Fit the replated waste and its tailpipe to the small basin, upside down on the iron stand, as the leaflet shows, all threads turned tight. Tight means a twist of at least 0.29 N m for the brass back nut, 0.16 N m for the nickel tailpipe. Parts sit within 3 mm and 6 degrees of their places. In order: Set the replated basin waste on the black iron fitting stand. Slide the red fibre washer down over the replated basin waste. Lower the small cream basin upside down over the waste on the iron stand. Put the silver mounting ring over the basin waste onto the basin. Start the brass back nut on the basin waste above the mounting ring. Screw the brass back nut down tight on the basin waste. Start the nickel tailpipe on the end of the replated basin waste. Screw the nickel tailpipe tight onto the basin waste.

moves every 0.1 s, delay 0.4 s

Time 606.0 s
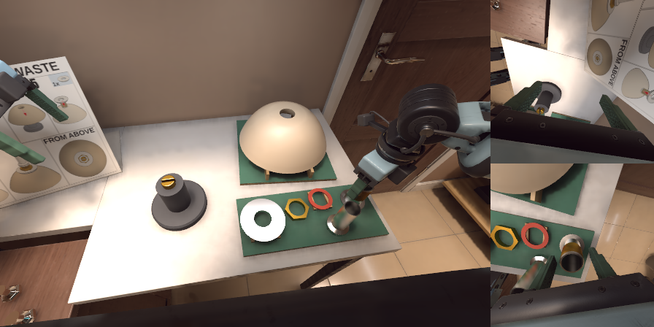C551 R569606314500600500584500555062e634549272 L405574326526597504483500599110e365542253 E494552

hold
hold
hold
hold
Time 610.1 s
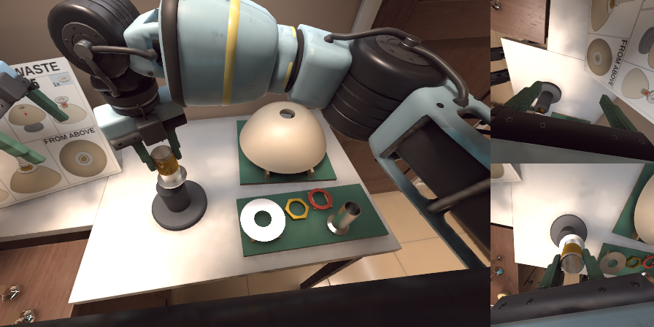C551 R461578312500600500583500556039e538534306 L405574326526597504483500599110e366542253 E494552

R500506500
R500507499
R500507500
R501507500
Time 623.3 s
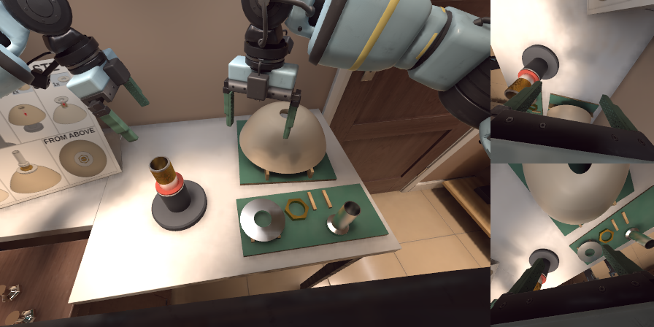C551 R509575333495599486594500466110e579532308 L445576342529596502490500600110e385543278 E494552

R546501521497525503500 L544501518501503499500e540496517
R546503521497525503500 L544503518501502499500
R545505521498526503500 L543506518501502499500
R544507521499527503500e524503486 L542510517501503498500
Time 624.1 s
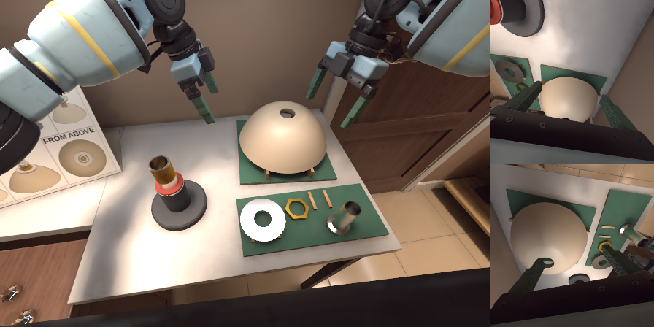C551 R550577351476596488543500410110e608537298 L485578358532595500498500600110e420540295 E494552

R502528503500515502500 L501524501
R500519501501509501500 L500516500
R500509500501505501500 L500508500500501500500
L500503500
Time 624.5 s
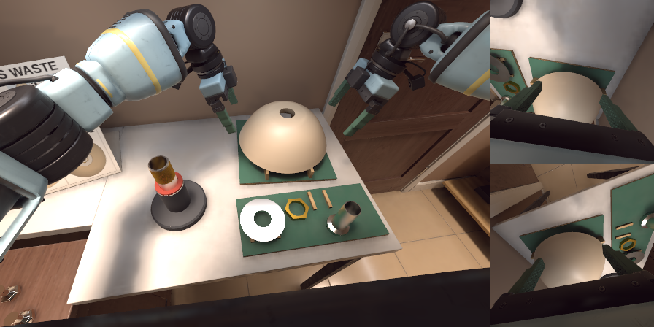C551 R561590357467595499501499400110e617542291 L494591361534594499502500600110e434545297 E494552

L500500500500500500500
hold
hold
R500510501 L503510503
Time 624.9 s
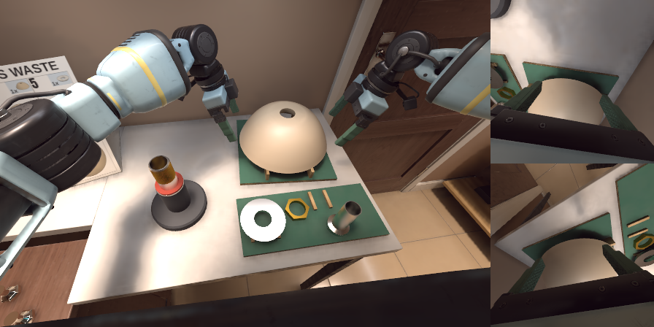C551 R562597357466594504488500401110e620546289 L494597362534594499503500600110e435549297 E494552

R500520502500499499500 L506521505
R501525502 L505525503e510508499
R500525501 L502524502
R500525500 L500525500
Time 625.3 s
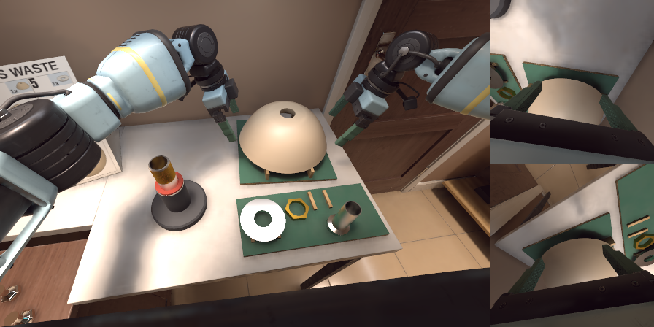C551 R561597357466594504488500401110e620546289 L495597362534594499503500600110e435549297 E494552

R499525500 L500525499
R496517500 L504517501
R493510501 L508509500
R491504501500501501500 L510503499500500499500
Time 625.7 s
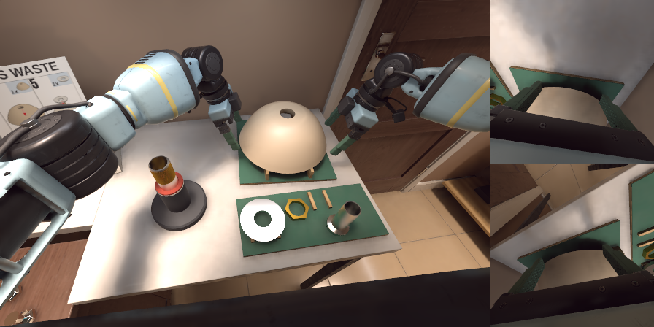C551 R561608358466594503489500401110e619550289 L496608363534594499503500600110e440553296 E494552

R490501501500501502500 L510501500500500498500
R491496501500500502500 L509497500500500498500
R489493501501500503500 L510494500501499497500
R489488501 L510489500
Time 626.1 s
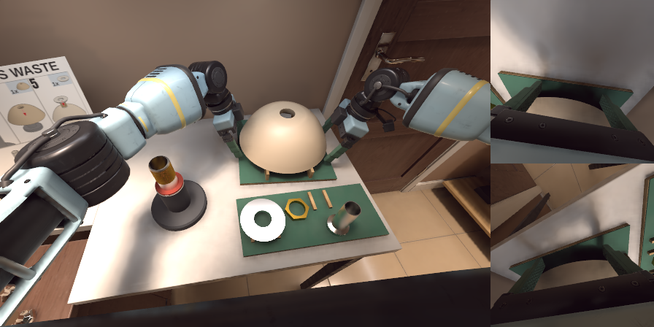C551 R559615358466594504489500401110e618553290 L498615363534594499503500600110e443557296 E494552

R490483500 L510484499
R490480500 L510481498
R490482500501500503500 L511482497
R490486500 L511486498500499497500
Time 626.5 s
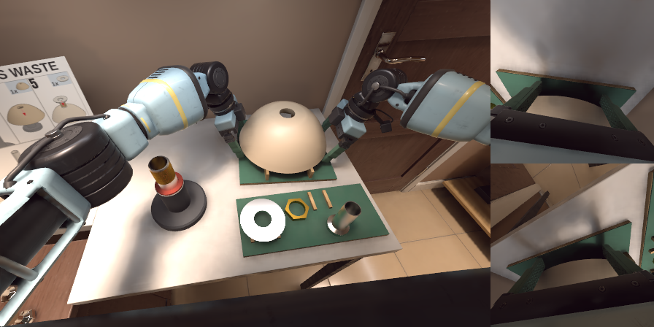C552 R558615358465594504489500401110e617554290 L499615363536593499504500600110e443557295 E494552

hold
hold
hold
R490481500 L510482498
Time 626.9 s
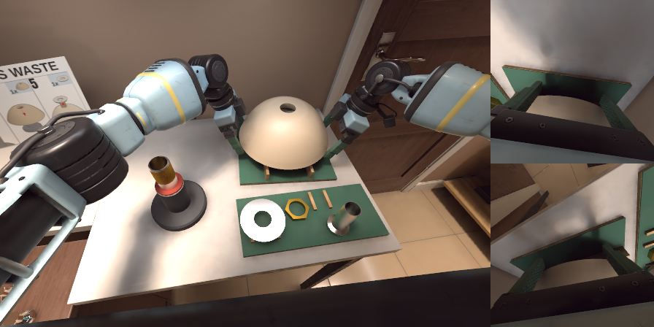C551 R558611358465594503489499401110e617552290 L499610363535594499504500600110e442556296 E494552

R490470500 L510470498
R489459500 L510458498
R488454498 L509454496e497478503
R485449497 L506450495e492475502
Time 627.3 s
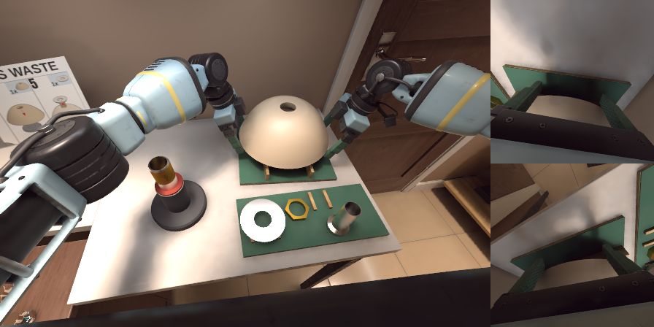C552 R558610357465594503489499401110e617552290 L499610363535594498504500600110e443555296 E494552

R481449494 L503450491e486477501
R475452489 L496453486
R469456484 L490457482
R462463479 L484464477
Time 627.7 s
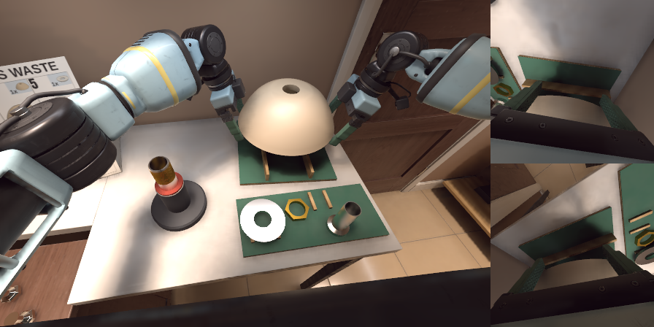C552 R558595357465594503489499401110e618547290 L499595363535594499504500600110e441549296 E494552

R458471476 L480471474
R455480474 L477480472
R453485473e490491507 L476486470e457500487
R453489473 L475490470499499497500
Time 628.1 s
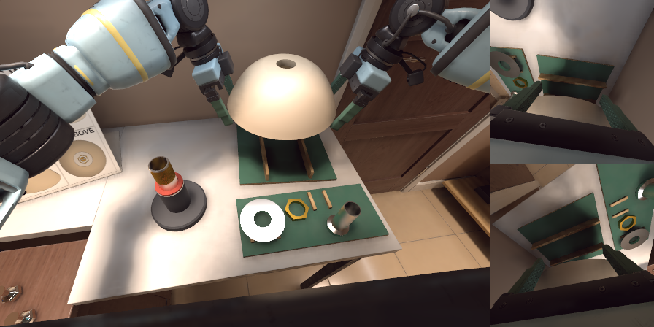C552 R550579352465594503489499401110e617541291 L491579358535594499504500600110e430541296 E494552

R453491472 L476491470
R453493472 L476493469
R453493472 L476493469
R452493472 L476493470
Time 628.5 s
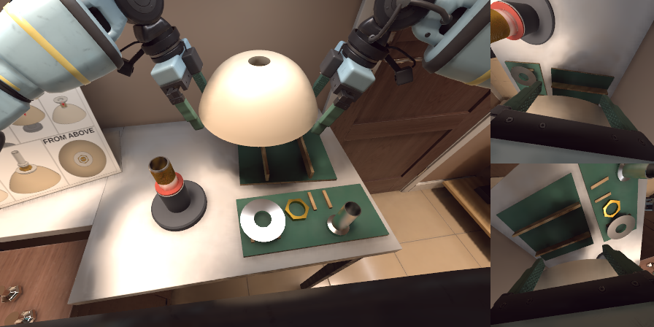C552 R535573342466594503489499401110e615537293 L476574347535594500503499600110e410541291 E494552

R452493472 L475493470
R452493472e474491513 L476493470e469500473
R453493472 L476494470
R453493472 L477494470499500496500
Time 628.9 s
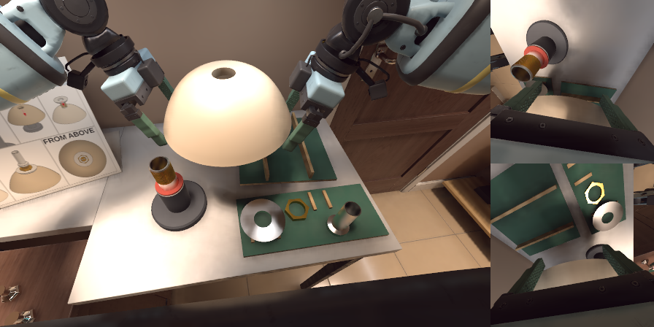C552 R520573330466594503489499401110e609536297 L460573335534594500503499600110e392544282 E494552

R454495474 L479496471
R459501478 L483501475
R465507482 L490508480
R473516488 L498517486
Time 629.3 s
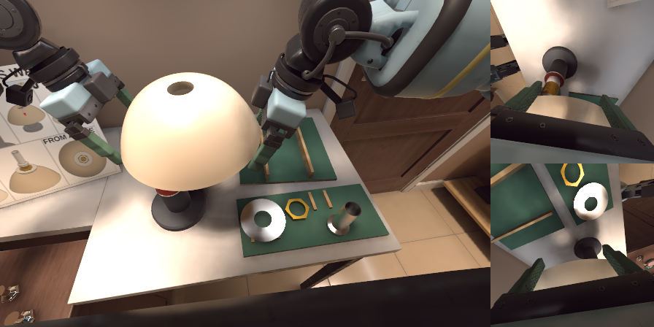C551 R504573318467594503489499401110e599533302 L444573323535594500503499600110e378544270 E494552

R480522493 L504524491
R485526497e492514503 L509528494
R488526499e496514502 L512527496
R489523500e497514501 L513524497
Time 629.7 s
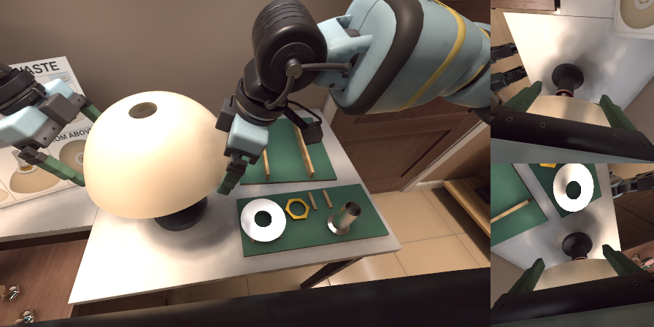C551 R492578309467594503489499401110e588533306 L432577315535594500503499600110e368546257 E494552

R489519500e497512501 L514521498
R489513501 L513515498
R489508500 L514509497
R489499500 L513501498
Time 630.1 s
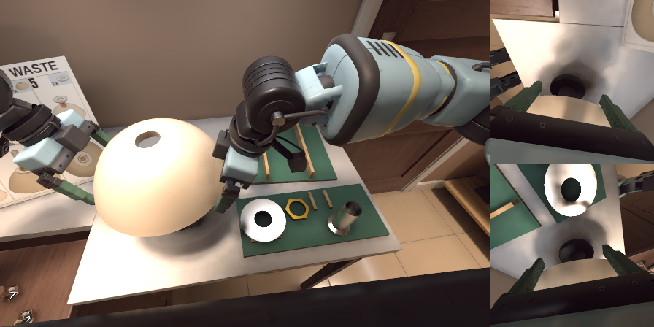C552 R490592307467594502489498401110e586539307 L430591313535594499503500600110e366551252 E494552

hold
hold
hold
R488494501 L512496498
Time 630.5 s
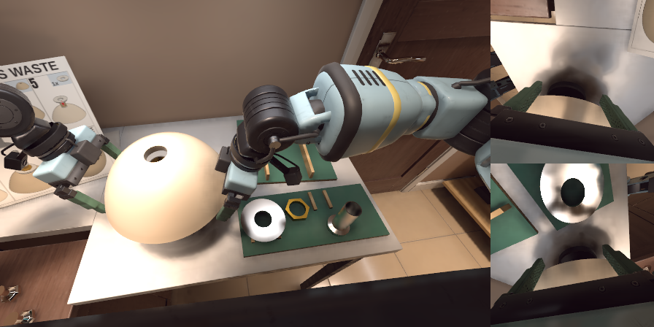C552 R490599307467594502490498401110e586544307 L430599313535594499503500600110e366554251 E494552

R487496501504501504500 L511497498501500497500
R488497502 L512499498502500497500
R489498502504500505500 L513500498
R489498502 L513500498
R489498501 L513501498
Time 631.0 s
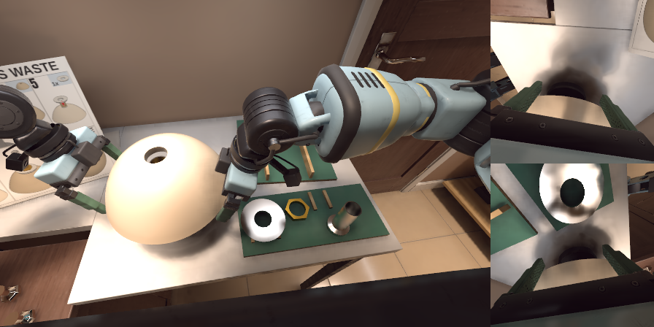C551 R490600307466594502489498401110e586545307 L430599313535594499503500600110e366554251 E494552

R489498501 L513501498
R489498501 L513500498
hold
hold
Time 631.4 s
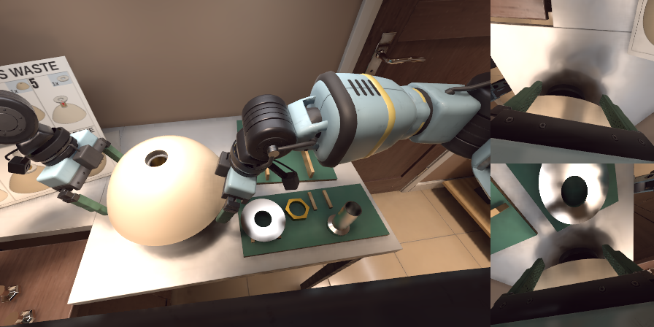C551 R490602308466594504490500401110e586546307 L430601313534594501503498600110e365555250 E494552

L513495498
hold
R489494500 L513496498
R489500501 L513502498e501500502
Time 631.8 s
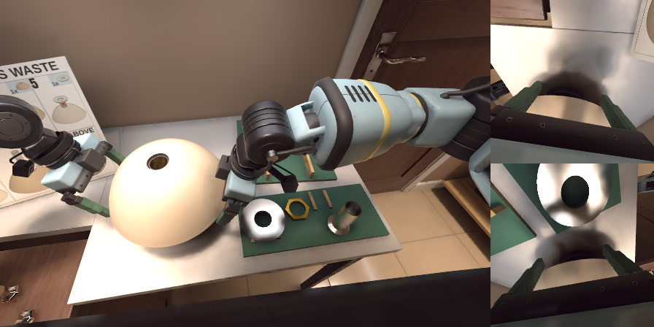C551 R490604308466594504490500401110e586547307 L430603313534594501503498600110e365556250 E494552

R489507501 L514509498e502502503
R490510501 L514512498
R489510500 L514513498
R489509501 L513512498
R489509501 L513512497
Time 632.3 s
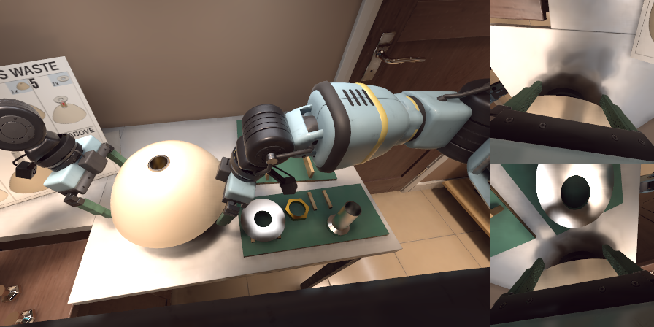C551 R490607308466594504490500401110e585548307 L430606313534594501503498600110e365556250 E494552

R489507501 L513509498
R489503501 L513506498
R490500501 L513503498
R490498501 L513501498
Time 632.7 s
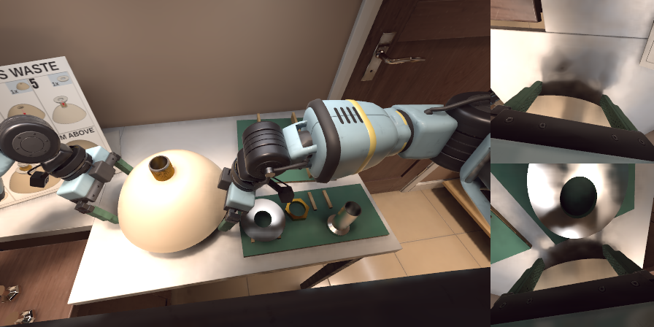C551 R490615308466594504490500401110e585553307 L430614313534594501503498600110e366558250 E494552

R489499500502501503500
hold
hold
R495498500 L508501497
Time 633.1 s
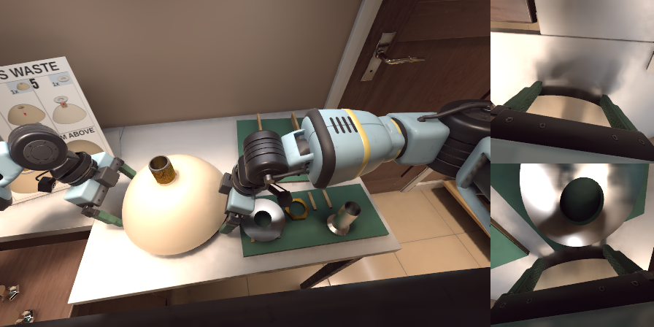C551 R489618308465594504490501401110e585555306 L430618314534594502502497600110e366560250 E494552

R501497500 L503500498
R505494499e508494499 L498496498
R509488499 L494491498
R508479499 L493485499
